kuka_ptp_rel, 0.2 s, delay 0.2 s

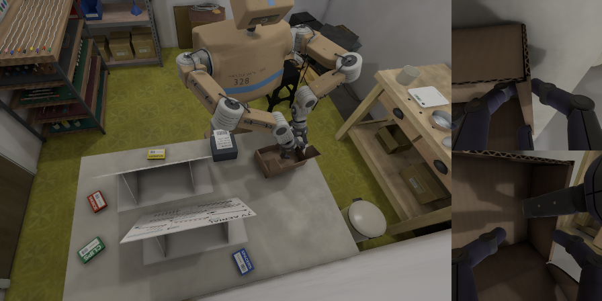R joints 94 -1 -109 75 -41 8 85, 434 81 60, 10 50 -86, 4 86 51, 55, tips 0 -33 146, 0 39 147. L joints 101 9 -118 110 -65 -25 93, 417 124 30, 42 -1 -91, 10 99 3, 3, tips 0 10 144, 0 -10 146. Torso joints 509. Base. Camera 757 -509 973, -44 27 -85, 44 90 6

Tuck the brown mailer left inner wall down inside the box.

R: PTP_REL {A1 0.03, A2 -0.15, A3 0.01, A4 -0.36, A5 -0.05, A6 0.24, A7 -0.09}
R: GRIP(40.9)
R: SET_index({index_x 0.0, index_y -2.3, index_z -0.9})
L: PTP_REL {A1 -0.24, A2 -0.03, A3 -0.10, A4 -0.28, A5 0.17, A6 -0.12, A7 -0.25}
L: GRIP(0.0)
